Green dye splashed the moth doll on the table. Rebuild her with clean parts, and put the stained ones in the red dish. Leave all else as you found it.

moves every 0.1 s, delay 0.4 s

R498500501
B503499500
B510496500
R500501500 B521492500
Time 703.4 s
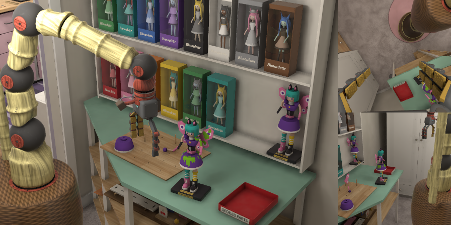C525 R483702614500600500455500589132e389608651

B530488500
B536485500
B538484500
B537485500
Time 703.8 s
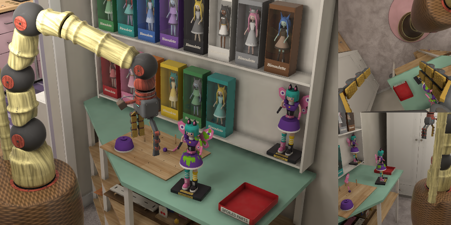C525 R486702614501600500455500589132e394608652

B531487500
B523491500
B513495500
hold
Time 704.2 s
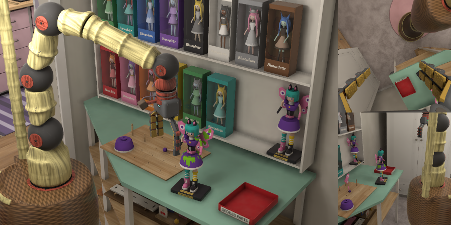C525 R504703615500600500455500589132e410608653

R497500501
hold
hold
hold
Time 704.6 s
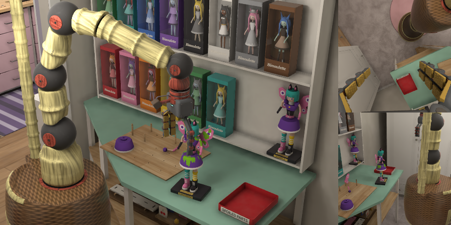C525 R510702616500600500455500589132e416608654

hold
hold
hold
R500501507500502500460
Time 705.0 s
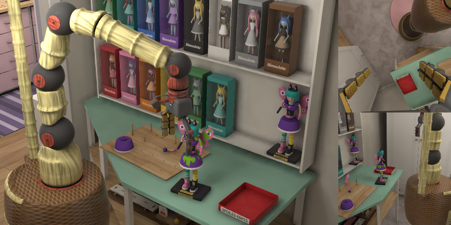C525 R510702616500600500455500589132e417608653

R503502515500504500460
R507504530500507500460
R510504542500510500500
R512505551500513500500
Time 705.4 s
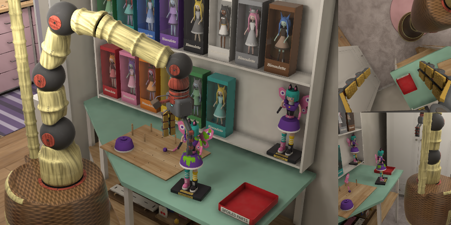C525 R511703617500600500457500590132e416608654

R513505554500514499460
R514506555501515499460
R514505556501515500460
R514505556501514500460
